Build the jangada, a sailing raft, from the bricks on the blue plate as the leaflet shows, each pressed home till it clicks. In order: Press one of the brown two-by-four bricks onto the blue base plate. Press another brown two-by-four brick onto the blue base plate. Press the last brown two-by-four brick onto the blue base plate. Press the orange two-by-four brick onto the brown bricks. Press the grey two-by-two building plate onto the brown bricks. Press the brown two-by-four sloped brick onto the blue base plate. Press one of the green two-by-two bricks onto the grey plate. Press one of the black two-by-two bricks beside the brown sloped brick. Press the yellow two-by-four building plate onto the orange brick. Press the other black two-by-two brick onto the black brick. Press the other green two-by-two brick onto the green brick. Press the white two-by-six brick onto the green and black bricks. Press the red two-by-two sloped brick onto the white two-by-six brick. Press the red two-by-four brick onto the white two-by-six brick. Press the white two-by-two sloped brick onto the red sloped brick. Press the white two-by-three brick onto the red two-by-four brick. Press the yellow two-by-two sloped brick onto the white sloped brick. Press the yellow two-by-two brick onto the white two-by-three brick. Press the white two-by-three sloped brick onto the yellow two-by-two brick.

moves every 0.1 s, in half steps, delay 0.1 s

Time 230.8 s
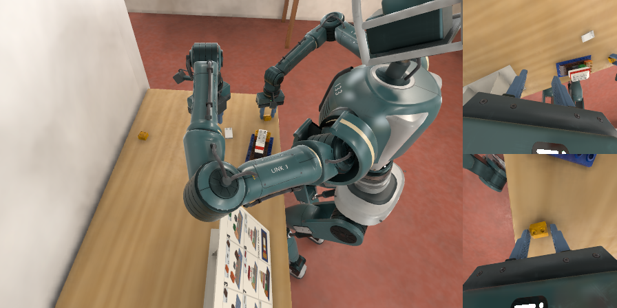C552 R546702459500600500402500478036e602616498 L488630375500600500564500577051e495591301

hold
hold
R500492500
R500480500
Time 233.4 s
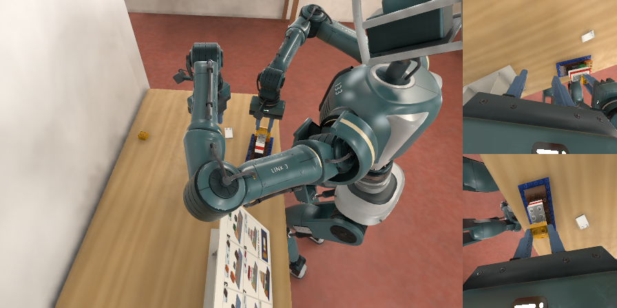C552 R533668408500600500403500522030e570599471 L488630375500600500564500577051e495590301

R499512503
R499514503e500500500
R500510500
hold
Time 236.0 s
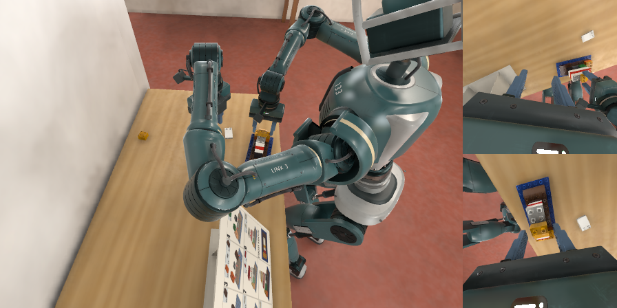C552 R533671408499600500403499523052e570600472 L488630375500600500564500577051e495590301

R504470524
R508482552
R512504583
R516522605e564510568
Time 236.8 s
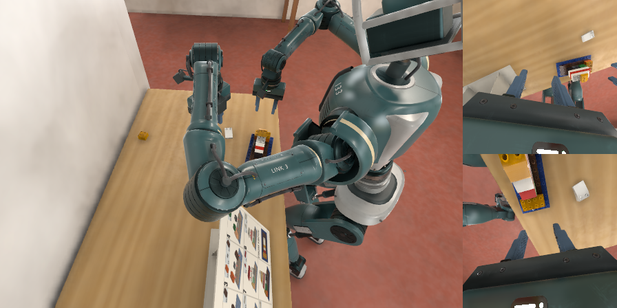C552 R538671438499600499403499523052e590601491 L488630375500600500564500577051e495590301

R519534619e570518537
R518534617501500497500
R515532615
R516530605
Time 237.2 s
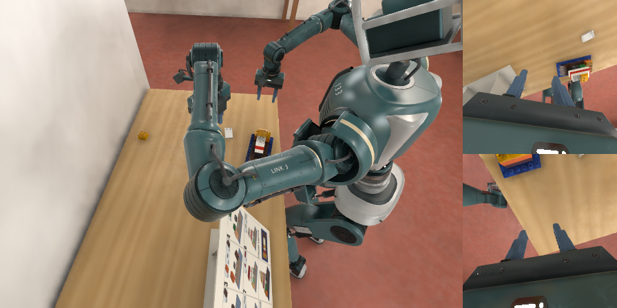C552 R542679464500600499403500523052e606605499 L488630375500600500564500577051e495591301

R514524588
R510518564
R506512540
R504506522
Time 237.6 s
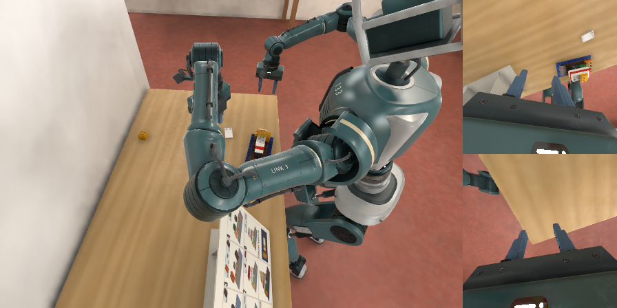C552 R545684483500600500403500523052e615609502 L488630375500600500564500577051e495591301

R501502510
hold
hold
R499500498 B500500501
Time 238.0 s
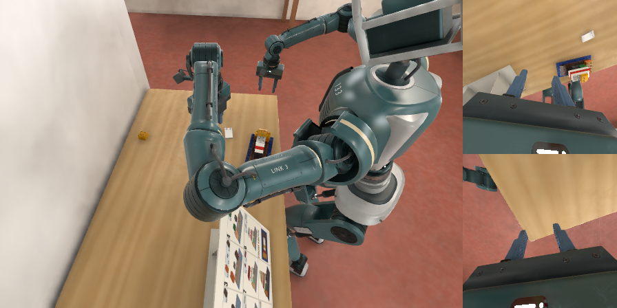C552 R546685486500600500403500523052e616609503 L488630375500600500564500577051e495591301

B501498510
B503494525
B505490542
B507487555
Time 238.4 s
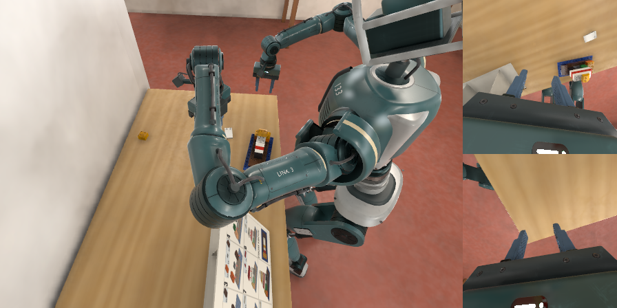C552 R539685484500600500401500516052e607609505 L489630369500600500559500581051e501591296

B508486562
B508486563
B507487557
B506490546
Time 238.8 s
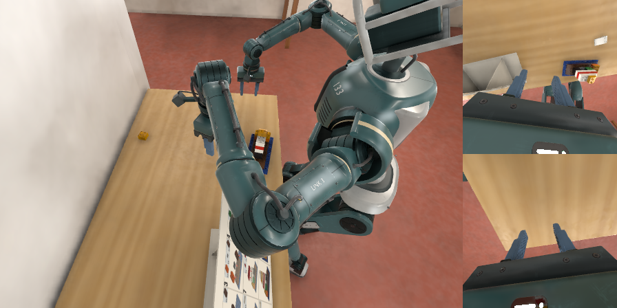C552 R523685477500600500400500500052e590609510 L493630356500600500545500589051e515591287

B504494530
B502497514
B500497511
B501494524
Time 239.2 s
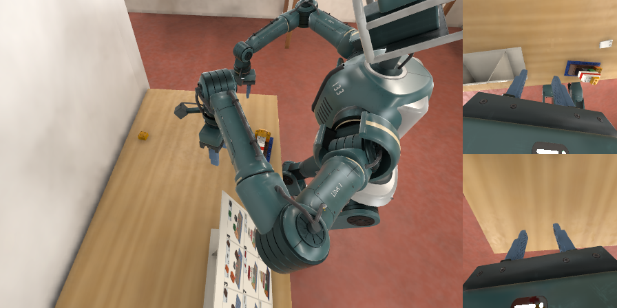C552 R515685473500600500400500491052e576609511 L495630350500600500537500593051e526591282

B502490542
B503486556
B503484563
B503484563
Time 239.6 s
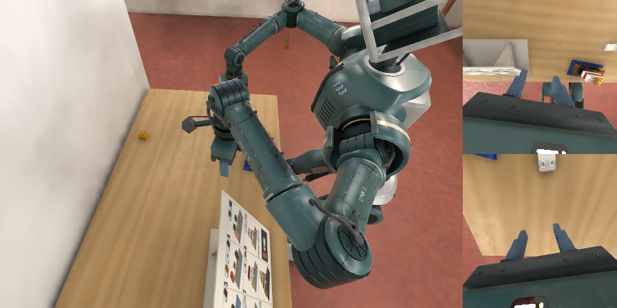C552 R505685465500600500402500478052e564609511 L502630340500600500524500597051e538591277

B503486558
B502488547
B501492532
B501496515
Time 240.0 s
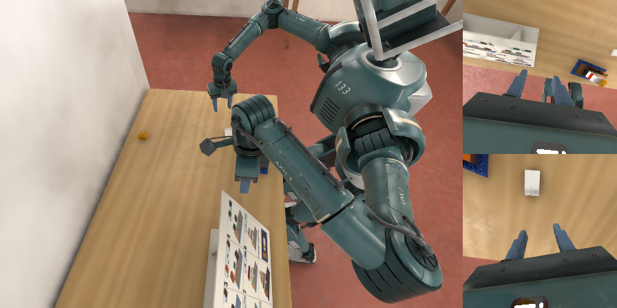C552 R494685453500600500408500462052e541609507 L512630329500600500508500600051e561591273

B500498511
B499495522
B499490540
B498486555
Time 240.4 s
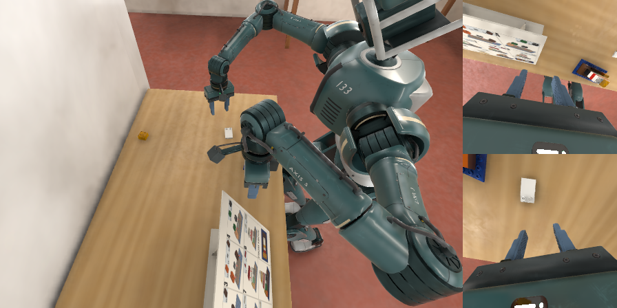C552 R491685447500600500410500456052e534609505 L518630325500600500500500600051e570591273

B498485563
B498484564
B499485559
B499488548
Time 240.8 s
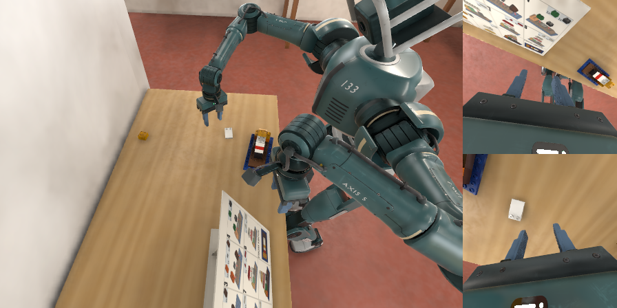C552 R485685431500600500420500439052e516609496 L534630316500600500482500598051e596591275

B499492533
B499496516
B499498511
B498496521
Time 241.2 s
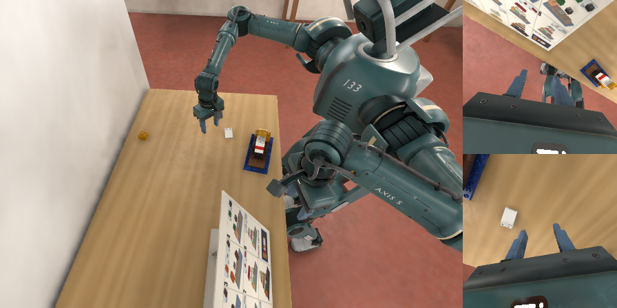C552 R483685425500600500425500434052e510609491 L540630314500600500475500597051e605591277

B496492539
B494488554
B493485562
B493485564
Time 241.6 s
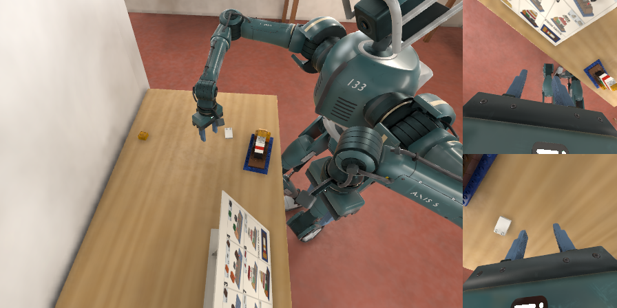C552 R483685411500600500436500424052e500609481 L556630310500600500461500592051e625591283

B494486560
B495489550
B496492535
B498496518
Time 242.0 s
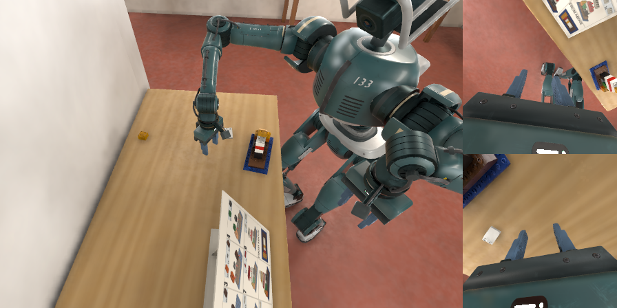C552 R485685398500600500447500415052e492609471 L572630308500600500448500585051e643591291

hold
hold
hold
hold
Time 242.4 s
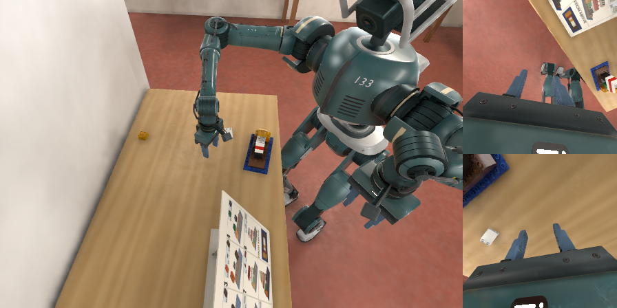C552 R485685397500600500449500414052e490609468 L573630308500600500446500584051e646591293

R487500507501498502500
R469502513501496504500
R441506525505494507500
R417508536505492509500
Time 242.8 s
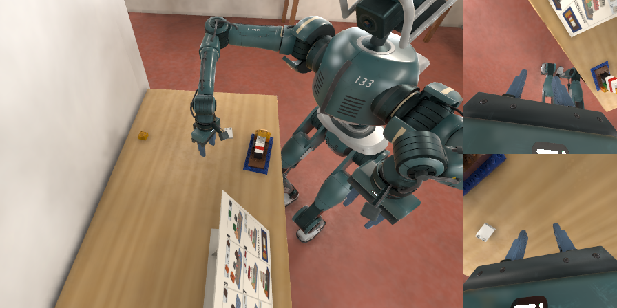C552 R480686399498600501451500413052e490609469 L574630308500600500446500584051e646591293

R397508545506490511500
R384508550507488514500e502500512
R380510551507486514500e501498504
R378510550505486515500
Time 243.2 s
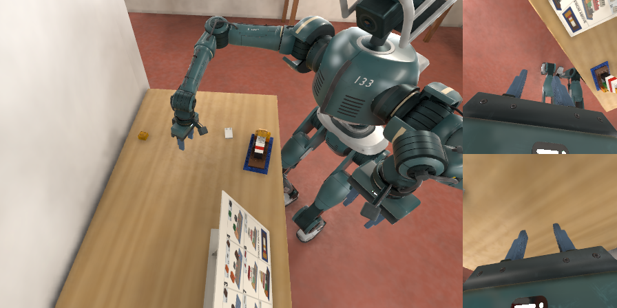C552 R457688409489599506458501409052e491611472 L574630308500600500446500584051e646591293

R378508550506488517500
R380508551506488517500
R381508548503486516500
R384510545503486516500
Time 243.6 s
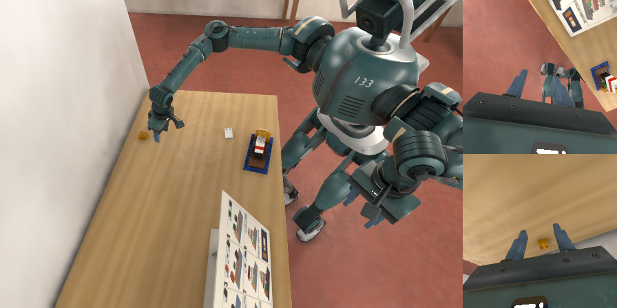C552 R428690422477597508468500405052e490615469 L574630308500600500446500584051e646591293

R399510540503490516500
R421510530503492514500
R453514517501494510500
R480518505500496506500
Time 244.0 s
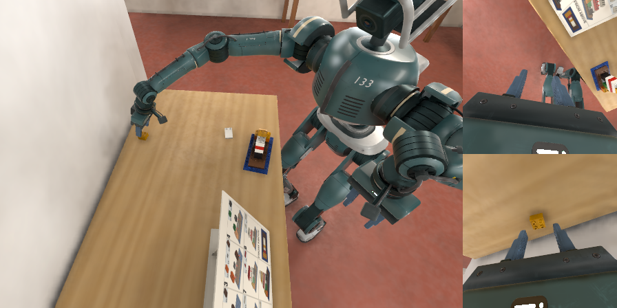C552 R412692429469595509474501403052e490619463 L574630308500600500446500584051e646591293

R493512498
hold
hold
hold
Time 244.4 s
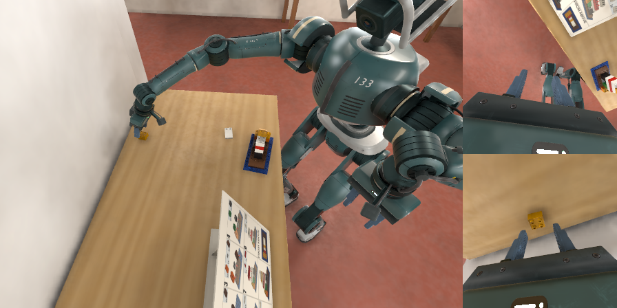C552 R410695429467594508475500403052e490621462 L574630308500600500446500584051e646591293

R503514501e499500496
R503528503
R503532501
R501528502
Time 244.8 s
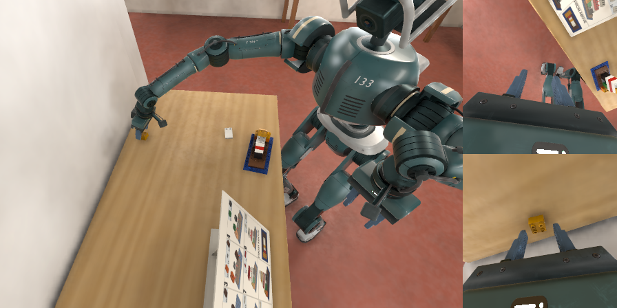C552 R411698430467594508475500403052e490622461 L574630308500600500446500584051e646591293

R500516500
hold
hold
hold
R500500500500500500460
